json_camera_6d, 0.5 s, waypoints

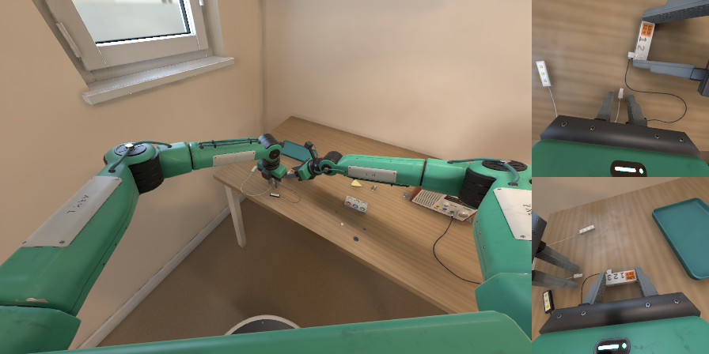R 113 -21 805, -60 14 79, 63 -54 57, 54. L 34 25 763, 11 61 79, 78 44 -45, 26. Camera 562, 0 -72 -69
{"right": {"position": [0.113, -0.021, 0.805], "rotation": [-0.499, -0.834, -0.236, 0.626, -0.535, 0.567], "gripper": 0.054}, "left": {"position": [0.034, 0.025, 0.763], "rotation": [0.615, -0.664, 0.425, 0.780, 0.436, -0.448], "gripper": 0.026}}

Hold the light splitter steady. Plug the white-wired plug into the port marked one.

{"right": {"position": [0.113, -0.020, 0.806], "rotation": [-0.506, -0.828, -0.241, 0.621, -0.543, 0.565], "gripper": 0.044}, "left": {"position": [0.033, 0.027, 0.764], "rotation": [0.617, -0.657, 0.434, 0.780, 0.438, -0.447], "gripper": 0.000}}
